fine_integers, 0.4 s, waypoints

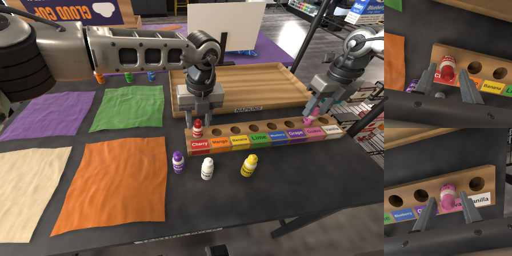R 446 -446 79, 0 0 -100, 1 -100 0, 42. L 445 -75 80, 0 1 -100, 0 -100 -1, 42. Base. Head -8 48. Camera 118 -11 429, 66 -9 -74, -14 -99 0
44603,-44606,7878,31411,106,-13,4158,44542,-7511,7977,-31332,-39,17,4158,0,0,0,-1383,8372

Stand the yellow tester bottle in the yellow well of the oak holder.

44342,-44087,12557,31415,105,-20,4158,44597,-7415,11412,-31335,-41,14,4158,-18,1,-2,-1407,8353
